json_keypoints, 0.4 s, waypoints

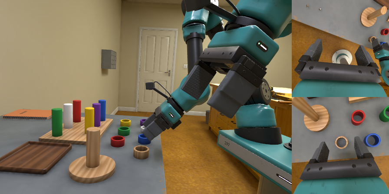R 558 -29 909, 68 -18 -71, -25 -97 0, 73. L 549 255 1062, 48 -10 -87, -9 -99 7, 94. Camera 711 513 1099, -24 -96 -15, -97 24 6
{"right": {"points": [476.0, -8.0, 994.6, 569.6, 15.8, 909.5, 545.9, -74.1, 909.1]}, "left": {"points": [491.3, 266.4, 1166.7, 543.8, 197.9, 1065.7, 553.6, 311.2, 1058.3]}}

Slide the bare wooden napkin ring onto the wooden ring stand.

{"right": {"points": [492.3, -10.1, 931.8, 586.6, 13.6, 847.5, 562.9, -76.3, 847.0]}}
